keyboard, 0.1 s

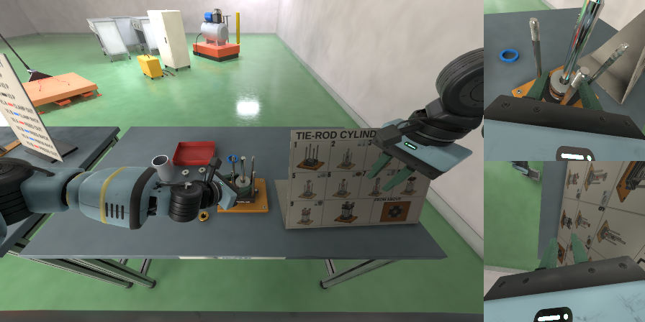R 311 284 225, -1 100 1, -43 -1 90, 26. L 2 425 327, 63 47 62, 70 0 -71, 57. Base. Head 0 45. Camera 504, 0 71 71, 100 0 0

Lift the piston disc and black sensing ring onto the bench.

L> x16
